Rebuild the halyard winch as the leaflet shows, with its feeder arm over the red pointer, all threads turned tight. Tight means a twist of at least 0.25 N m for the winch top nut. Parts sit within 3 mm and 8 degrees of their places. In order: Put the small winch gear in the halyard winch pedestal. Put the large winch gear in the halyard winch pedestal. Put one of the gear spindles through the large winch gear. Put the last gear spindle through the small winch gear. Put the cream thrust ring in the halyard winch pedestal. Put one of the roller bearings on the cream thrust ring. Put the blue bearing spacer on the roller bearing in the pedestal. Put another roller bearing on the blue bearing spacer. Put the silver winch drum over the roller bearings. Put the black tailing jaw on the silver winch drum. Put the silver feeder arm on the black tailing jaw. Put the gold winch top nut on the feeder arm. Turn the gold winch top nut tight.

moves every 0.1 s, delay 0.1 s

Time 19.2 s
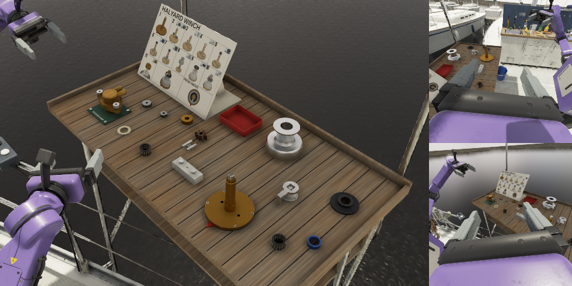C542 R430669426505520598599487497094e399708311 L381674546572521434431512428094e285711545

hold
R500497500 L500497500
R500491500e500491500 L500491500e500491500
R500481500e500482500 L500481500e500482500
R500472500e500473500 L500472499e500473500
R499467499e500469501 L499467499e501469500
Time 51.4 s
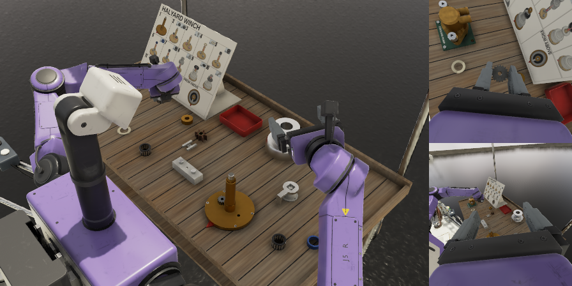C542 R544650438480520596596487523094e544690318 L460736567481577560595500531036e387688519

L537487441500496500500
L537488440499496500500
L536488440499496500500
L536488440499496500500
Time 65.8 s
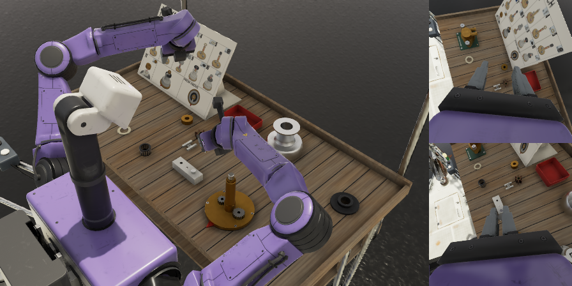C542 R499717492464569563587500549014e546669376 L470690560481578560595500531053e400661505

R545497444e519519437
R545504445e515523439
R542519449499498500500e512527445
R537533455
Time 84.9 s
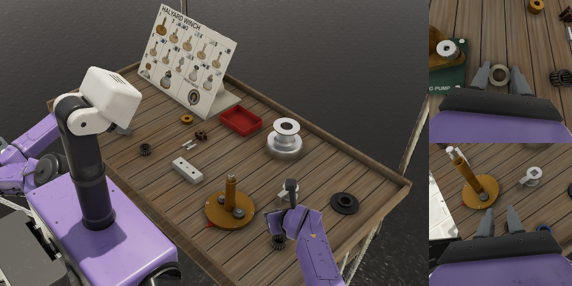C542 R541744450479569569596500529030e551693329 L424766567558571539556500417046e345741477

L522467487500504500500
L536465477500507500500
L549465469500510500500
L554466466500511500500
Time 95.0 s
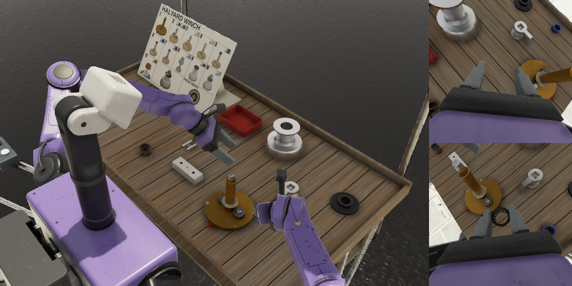C542 R532734455485572568598500521038e551683336 L516744510570571492489500401063e397686520

R465456540
R466469550
R467481553e490468557
R471496542
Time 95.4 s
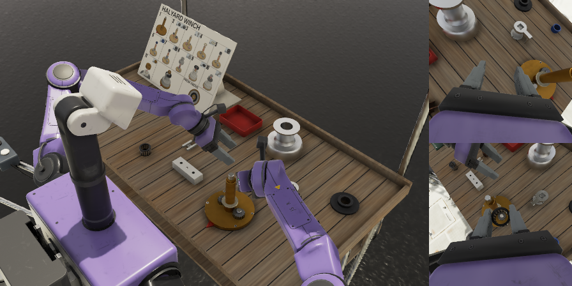C542 R522722468485572567598500522038e548670352 L516744510570571493489500401063e397686520

R476507526 L500500500
R485509511
hold
R499503500501500500500
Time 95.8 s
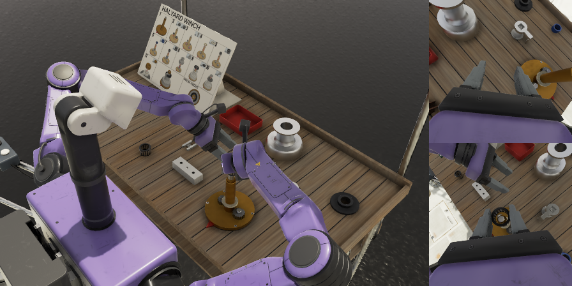C542 R514723477485572568598500522038e546667361 L516744510570571492489500401063e396687520

hold
hold
hold
R500503499
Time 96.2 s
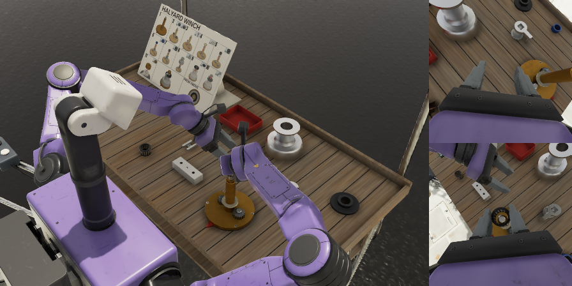C542 R514724477485572568598500522038e546667361 L516744510570571492489500401063e396687520

R499507499
R499512499
R499515500
R500517500
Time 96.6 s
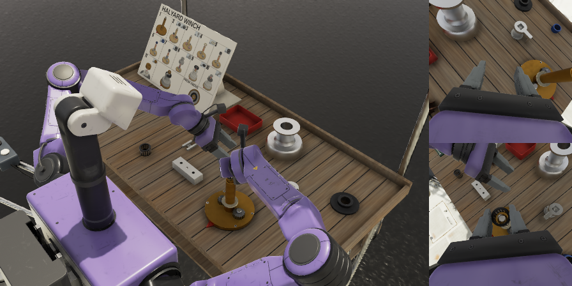C542 R513727477485572568598500522038e546667361 L516744510570571492489500401063e396687520

R500517500
R500518499
R500520500
R500526500
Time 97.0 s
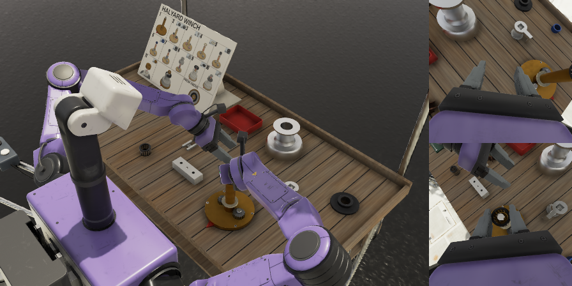C542 R514734477485572568598500522038e546668363 L516744510570571492489500401063e396687520

R500532500
R500537500e498499516
R500538500
R500534500
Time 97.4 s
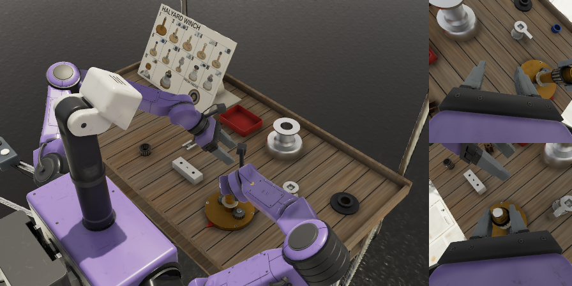C542 R514745477485571568598500522038e546668368 L516744510570571493489500401063e396687520

R500528500
R500520500
R500513500
R500507500
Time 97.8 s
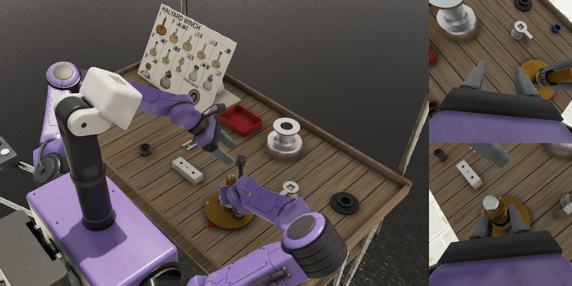C542 R514753477485572568598500522038e547670372 L516744510570571492489500401063e396687520

hold
hold
hold
R500501500500500500516
hold
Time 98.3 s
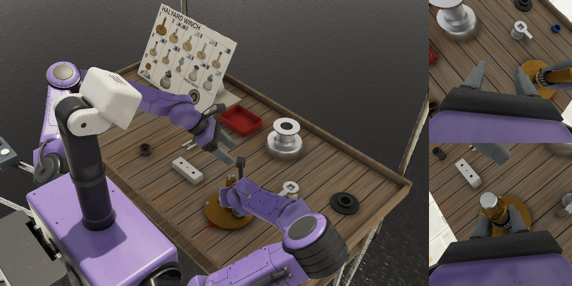C542 R514753477485571568598500522054e547670372 L516744510570571492489500401063e396687520

hold
hold
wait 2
R502491492
R505483483500500500508
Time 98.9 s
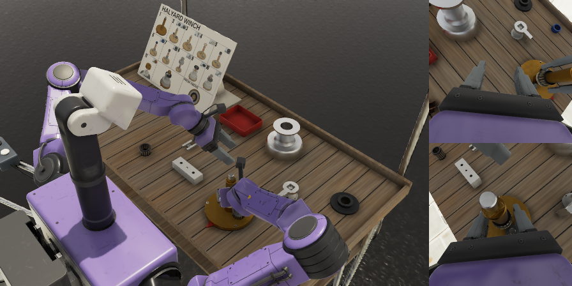C542 R514753476485572568598500522054e547670372 L516744510570571492489500401063e396687520

R510474473
R517472467499501500500
R532478467499502500500
R548489469498504500500
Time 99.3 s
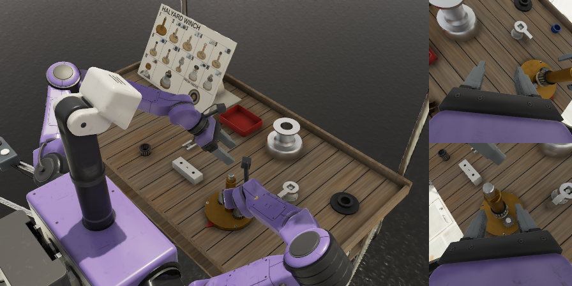C542 R519744467486572568598500521062e547668356 L516744510570571492489500401063e396687520

R559498471498504500500
R564502472498505500500
R565504472497505500500
R565507472497506500500
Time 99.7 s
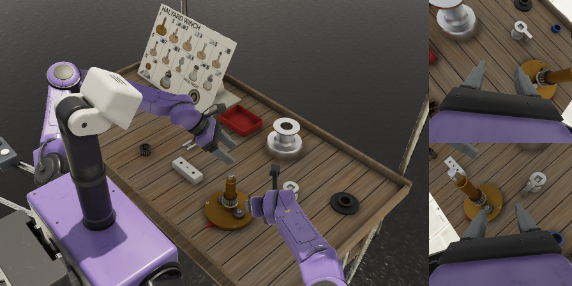C542 R542744456490573568599500515062e550679340 L516744510570571492489500401063e396687520

R564512472497506499500
R564517472498506499500
R562520473498505499500
R557523475498505500500
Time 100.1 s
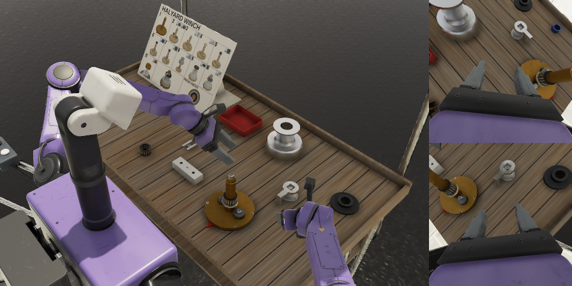C542 R561748449494574567600500509062e551688331 L516744510570571492489500401063e396687520

R543525484498504500500
R527525493
R513518499
hold
